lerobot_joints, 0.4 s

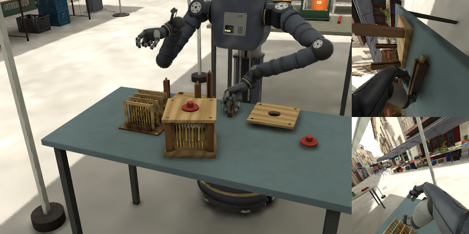R joints 30 27 -20 135 -16 -99 102, 557 -260 322, 86 18 -47, 31 -93 20, 42, tips 15 18 124, 24 75 125, 7 75 126, -10 40 66, -22 39 60. L joints 69 49 -119 127 -16 -52 37, 442 117 19, 69 18 -70, -26 97 0, 20, tips 15 -28 124, 23 -63 125, 6 -63 125, -10 -40 63, -21 -40 57. Torso joints 693. Base. Camera 1951 721 783, -77 -46 -44, -50 87 -5
{"right_j1.pos": 30.0, "right_j2.pos": 27.2, "right_j3.pos": -20.4, "right_j4.pos": 135.1, "right_j5.pos": -16.4, "right_j6.pos": -98.7, "right_j7.pos": 101.8, "right_grip.pos": 44, "right_thumb_x.pos": 15.1, "right_thumb_y.pos": 18.0, "right_thumb_z.pos": 124.0, "right_index_x.pos": 24.0, "right_index_y.pos": 75.3, "right_index_z.pos": 125.4, "right_middle_x.pos": 6.6, "right_middle_y.pos": 75.3, "right_middle_z.pos": 125.6, "right_ring_x.pos": -10.0, "right_ring_y.pos": 40.3, "right_ring_z.pos": 65.9, "right_little_x.pos": -21.6, "right_little_y.pos": 39.0, "right_little_z.pos": 59.7, "left_j1.pos": 69.4, "left_j2.pos": 49.2, "left_j3.pos": -119.3, "left_j4.pos": 127.5, "left_j5.pos": -16.3, "left_j6.pos": -52.4, "left_j7.pos": 36.5, "left_grip.pos": 20, "left_thumb_x.pos": 15.1, "left_thumb_y.pos": -28.4, "left_thumb_z.pos": 124.0, "left_index_x.pos": 23.3, "left_index_y.pos": -63.1, "left_index_z.pos": 125.3, "left_middle_x.pos": 6.2, "left_middle_y.pos": -63.0, "left_middle_z.pos": 125.2, "left_ring_x.pos": -9.9, "left_ring_y.pos": -40.2, "left_ring_z.pos": 63.0, "left_little_x.pos": -21.0, "left_little_y.pos": -39.5, "left_little_z.pos": 57.1, "t1.pos": 693.0, "forward.pos": 0.0, "left.pos": 0.0, "turn_left.pos": 0.0}

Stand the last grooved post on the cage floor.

{"right_j1.pos": 30.0, "right_j2.pos": 27.2, "right_j3.pos": -20.4, "right_j4.pos": 135.2, "right_j5.pos": -16.4, "right_j6.pos": -98.7, "right_j7.pos": 101.8, "right_grip.pos": 44, "right_thumb_x.pos": 15.1, "right_thumb_y.pos": 17.9, "right_thumb_z.pos": 124.0, "right_index_x.pos": 24.0, "right_index_y.pos": 75.3, "right_index_z.pos": 125.4, "right_middle_x.pos": 6.5, "right_middle_y.pos": 75.0, "right_middle_z.pos": 125.6, "right_ring_x.pos": -10.1, "right_ring_y.pos": 40.3, "right_ring_z.pos": 65.2, "right_little_x.pos": -20.6, "right_little_y.pos": 39.0, "right_little_z.pos": 59.1, "left_j1.pos": 70.7, "left_j2.pos": 49.7, "left_j3.pos": -118.7, "left_j4.pos": 129.0, "left_j5.pos": -14.2, "left_j6.pos": -52.8, "left_j7.pos": 36.0, "left_grip.pos": 5, "left_thumb_x.pos": 15.9, "left_thumb_y.pos": -40.9, "left_thumb_z.pos": 120.7, "left_index_x.pos": 22.6, "left_index_y.pos": -57.0, "left_index_z.pos": 124.2, "left_middle_x.pos": 6.1, "left_middle_y.pos": -57.0, "left_middle_z.pos": 123.2, "left_ring_x.pos": -9.8, "left_ring_y.pos": -40.2, "left_ring_z.pos": 58.1, "left_little_x.pos": -21.0, "left_little_y.pos": -40.3, "left_little_z.pos": 53.3, "t1.pos": 693.1, "forward.pos": 0.0, "left.pos": 0.0, "turn_left.pos": 0.0}
